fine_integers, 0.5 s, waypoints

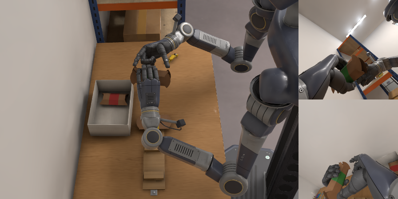R 475 -5 1032, -11 99 2, 99 11 5, 72, tips 15 -13 123, 15 105 124, 6 44 74, -10 40 66, -21 39 59. L 466 44 1030, 29 -93 -21, 4 23 -97, 40, tips 15 -16 124, 21 -73 124, 4 -70 124, -12 -78 122, -28 -75 109. Base. Camera 249 951 1993, 16 -63 -76, -98 -19 -5
47524,-534,103235,-10891,-12819,-11677,7223,1477,-1271,12269,1523,10532,12353,632,4371,7442,-987,4028,6597,-2137,3917,5932,46607,4377,102994,-2180,22480,-17938,4024,1532,-1623,12418,2057,-7295,12448,401,-6998,12399,-1170,-7830,12160,-2750,-7538,10931,0,0,0

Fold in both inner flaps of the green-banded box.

47507,85,103262,-10912,-12802,-11708,7275,1484,-1268,12270,1507,10593,12359,630,4361,7490,-1000,4013,6593,-2159,3944,5927,47257,3608,103621,-2752,21863,-18386,2650,1457,-3250,12212,2123,-6361,12366,405,-6873,12352,-1239,-7634,12155,-2681,-7245,10929,-40,-40,0
